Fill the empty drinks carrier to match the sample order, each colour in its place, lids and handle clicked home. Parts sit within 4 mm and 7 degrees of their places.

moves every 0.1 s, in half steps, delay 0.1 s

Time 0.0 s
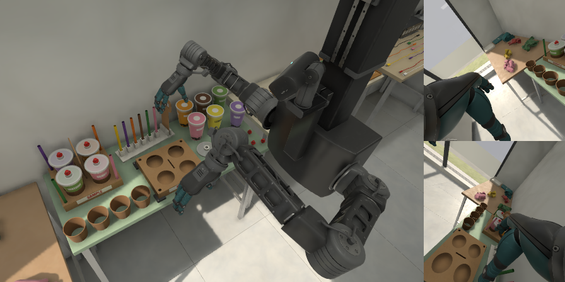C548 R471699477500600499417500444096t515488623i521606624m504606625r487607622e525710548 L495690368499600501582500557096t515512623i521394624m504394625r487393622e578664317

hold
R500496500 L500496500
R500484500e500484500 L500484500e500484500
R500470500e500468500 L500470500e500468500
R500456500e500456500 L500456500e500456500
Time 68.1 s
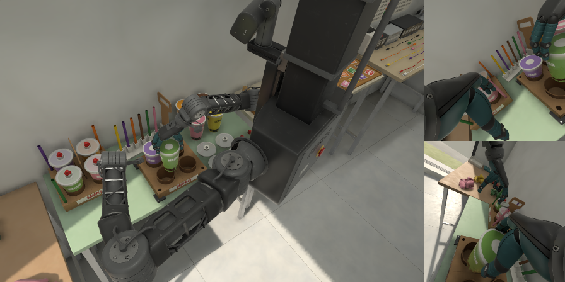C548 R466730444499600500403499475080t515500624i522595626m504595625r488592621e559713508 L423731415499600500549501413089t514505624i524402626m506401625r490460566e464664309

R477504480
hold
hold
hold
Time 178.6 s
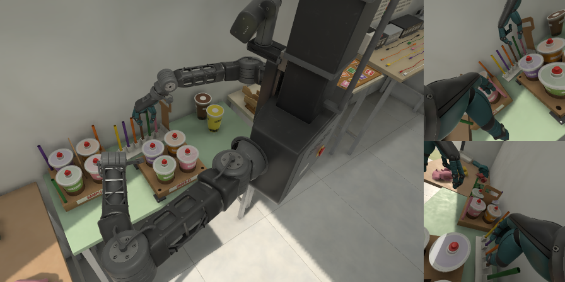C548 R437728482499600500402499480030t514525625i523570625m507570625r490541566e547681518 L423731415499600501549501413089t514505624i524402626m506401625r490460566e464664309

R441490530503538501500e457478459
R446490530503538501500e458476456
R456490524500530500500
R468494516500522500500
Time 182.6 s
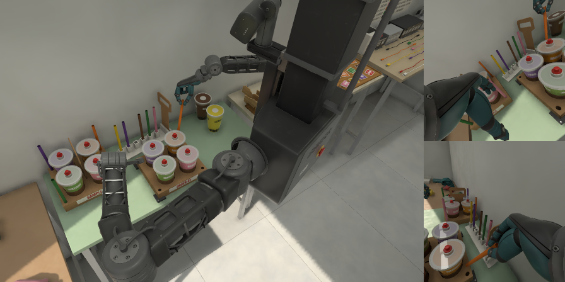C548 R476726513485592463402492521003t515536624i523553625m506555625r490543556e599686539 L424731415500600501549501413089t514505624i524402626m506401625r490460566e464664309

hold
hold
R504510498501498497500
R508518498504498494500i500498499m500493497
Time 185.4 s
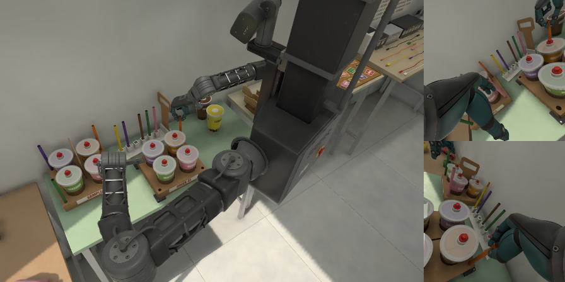C548 R474736496498600504402497519004t515535624i523553625m506555625r490543556e580688536 L423731415499600501549501413089t514505624i524402626m506401625r490460566e464664309

Rt500499500i500501500m500501500
Rt500497500i500504500m500503500
Rt500495500i500506500m500505500
Rt500492500i500511500m500512500r500498504
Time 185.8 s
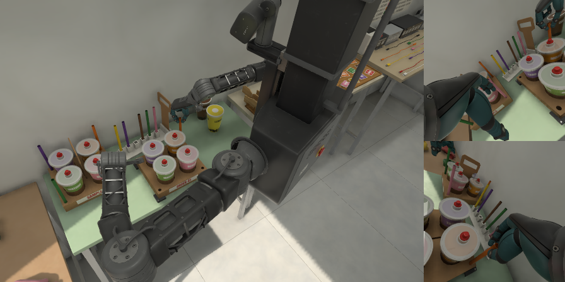C548 R474738496497600504402497519007t515533624i523555625m506556625r490543556e580689535 L423731415499600501549501413089t514505624i524402626m506401625r490460566e464664309

Rt500496500m500509500r500497506
Rm500505500r500498507
R500496500i501502501r500499505
R500482500r500500504
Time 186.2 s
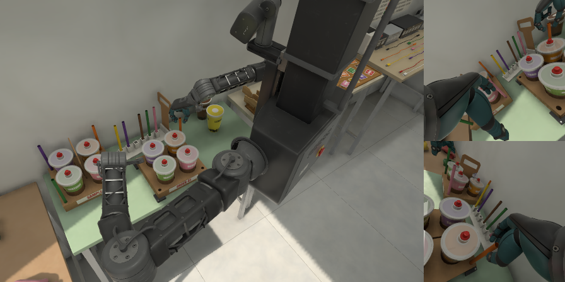C548 R474738496497600504402497519023t515527624i523565625m506566625r490540562e580689535 L423731415499600501549501413089t514505624i524402626m506401625r490460566e464664309

R498462501t500497500i500503500m500503500
R494436501
R483422502
R450446503499502498500e454470494
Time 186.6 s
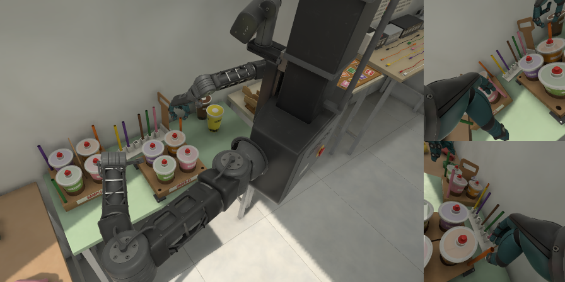C548 R473731496497600504402497519028t515525624i523568625m506568625r490540566e580686536 L424731415499600501549501413089t514505624i524402626m506401625r490460566e464664309

R419480507497504499500
R403500517497506499500
R406502532497506499500
R419504552497506499500
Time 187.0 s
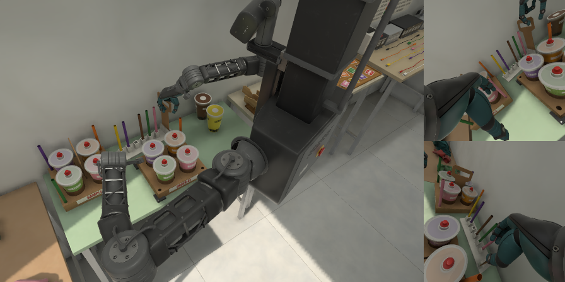C548 R459724497499600503402498522029t515525624i523569625m506569625r490540566e568682532 L423731415499600501549501413089t514505624i524402626m506401625r490460566e464664309

R433504563498506501500
R452506556
R468504539501504502500
R484502522
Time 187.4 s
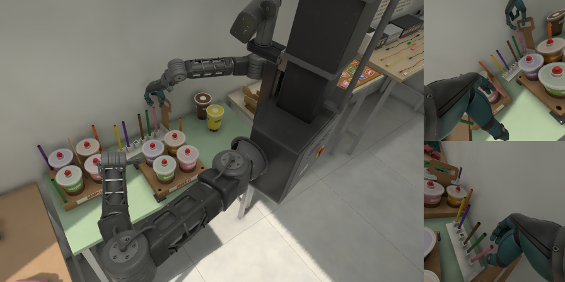C548 R445724508500600501403499525029t515525624i523569625m506569625r490540566e558682527 L423731415499600501549501413089t514505624i524402626m506401625r490460566e464664309

hold
R501500502500500500500
hold
hold
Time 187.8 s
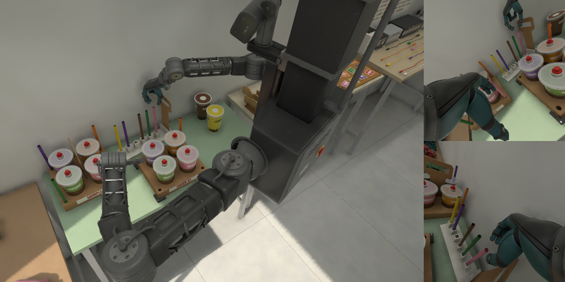C548 R443725510499600501404499526029t515525624i523569625m506569625r490540566e557682526 L423731415499600501549501413089t514505624i524402626m506401625r490460566e464664309

R498514496t500503500i500497500m500497500e497498499
R496526493t501505499i500499500m500498499
R496538493t500503500i500498500m500497500
R498542496t500503500
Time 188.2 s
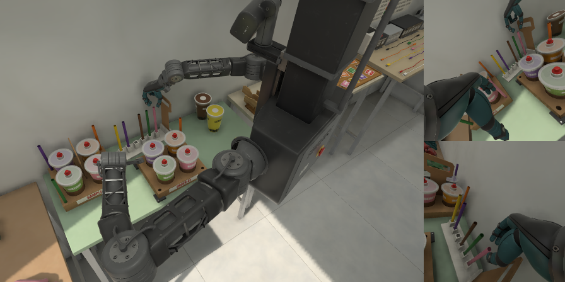C548 R442728509499600501404499526024t515528624i523567625m506567625r490540566e556682526 L423731415499600501549501413089t514505624i524402626m506401625r490460566e464664309

R501540497i500496500m500497500
R502526499t500503500i500496500m500495500
R500514500t500503500i500496500m500495500
Rt500503500i500496500m500495500
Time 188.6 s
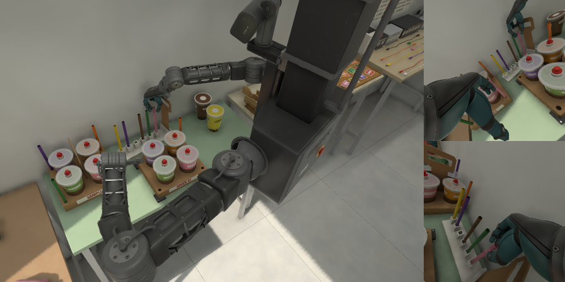C548 R442735509499600501404499526016t515531624i523563625m506562625r490540566e556685524 L423731415499600501549501413089t514505624i524402626m506401625r490460566e464664309

Rt500503500i500496500m500495500
Rt500503500i500495500m500495500
Rt500503500i500495500m500495500
Rt500504500i500495500m500495500
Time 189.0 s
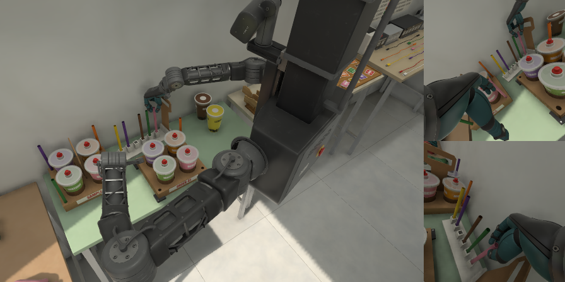C548 R442735509499600501404499526008t515534624i523558625m506557625r490540566e556686524 L423731415499600501549501413089t514505624i524402626m506401625r490460566e464664309

Rt500499500i500495500m500500499
R500496500i500495500m500501499
R500478500t500505498i500499499m500497498
R500454500t501511497i499499498m500494498r500500497
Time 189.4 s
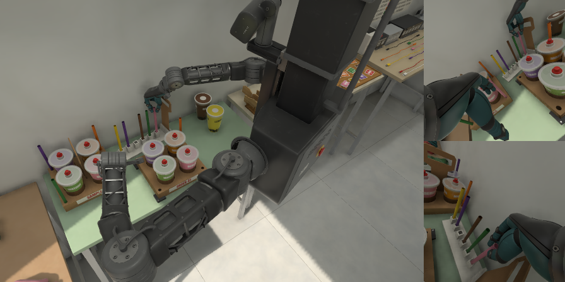C548 R442735509499600501404499526006t515533624i524553626m506556625r490540566e556685524 L423731415499600501549501413089t514505624i524402626m506401625r490460566e464664309

R498424501t501508498i500501499m500496499
R498402501i500499499r500500497e494454510
R497388499t500507498i499497499m499495498r500500497e493448508
R498386501e494448505
